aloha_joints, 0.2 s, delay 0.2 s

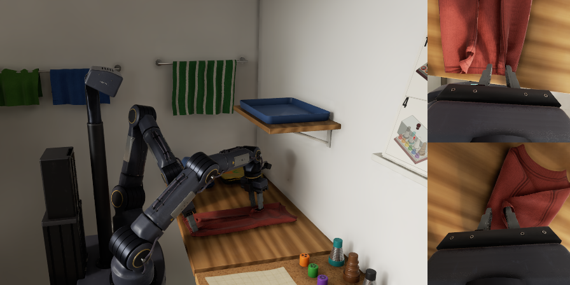R joints -31 60 7 48 -28 78 11, 581 84 29, 14 0 -99, 49 -87 7, 30. L joints -49 20 12 120 -37 55 87, 293 -28 25, 30 -1 -95, 8 -100 3, 30. Torso joints 359. Base. Camera 68 -1358 729, 22 94 -27, 97 -23 -1
[-0.847, 0.355, 0.214, 2.089, -0.639, 0.959, 1.523, 0.27, -0.547, 1.046, 0.122, 0.844, -0.485, 1.367, 0.194, 0.28, 0.359, 0.000, 0.000, 0.000]

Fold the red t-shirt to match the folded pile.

[-0.790, 0.293, 0.217, 2.115, -0.589, 0.978, 1.410, 0.27, -0.575, 1.033, 0.128, 0.869, -0.484, 1.367, 0.205, 0.28, 0.359, 0.000, 0.000, 0.000]
